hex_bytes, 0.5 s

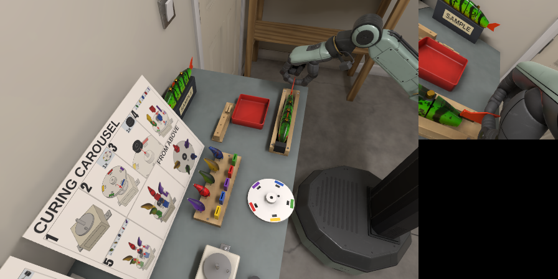R 260 607 682, -12 99 2, -88 -12 46, 0, tips 22 45 128, 25 63 131, 8 52 83, -13 50 74. Base. Camera 669, -5 80 59, 100 6 0

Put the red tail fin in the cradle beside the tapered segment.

7FD7F984D800800800FF3800800800800800800800800800800800800800800800
